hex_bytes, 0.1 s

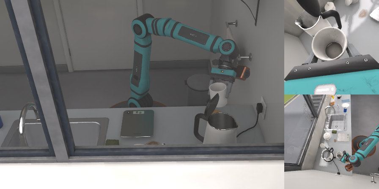R 300 991 1370, -30 71 -63, -83 13 54, 77. Camera 1216, -4 58 82, 100 6 0

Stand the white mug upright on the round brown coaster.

6F287583F8A383970E63C
